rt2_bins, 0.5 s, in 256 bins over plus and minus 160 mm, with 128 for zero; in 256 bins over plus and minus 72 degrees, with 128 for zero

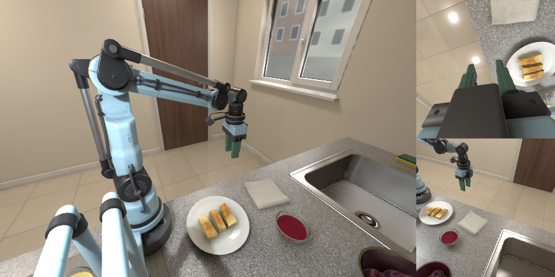R 347 62 1073, 0 1 -100, -13 -99 0, 40. Camera 40 -358 1404, 39 79 -47, 90 -44 0

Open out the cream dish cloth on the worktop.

0 184 86 81 128 128 121 147
